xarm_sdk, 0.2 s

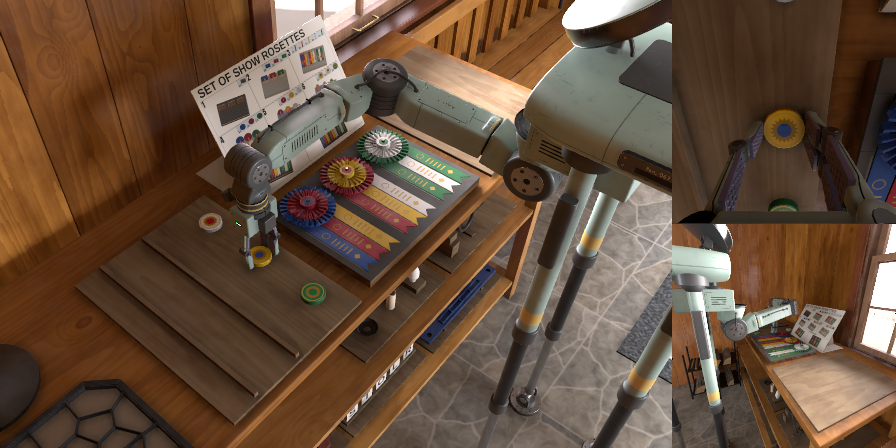R 613 431 27, 0 0 -100, 0 -100 0, 50. Base. Camera -144 1063 1132, 45 -53 -72, -76 -65 0
arm.set_servo_cartesian([612.9, 431.1, 27.4, -180.0, 0.3, 0.0])
arm.set_gripper_position(355)
base.move(0.0, 0.0, 0.0)

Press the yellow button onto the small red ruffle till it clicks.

arm.set_servo_cartesian([612.9, 431.1, 27.4, -179.9, 0.2, 0.0])
arm.set_gripper_position(285)
base.move(0.0, 0.1, 0.0)
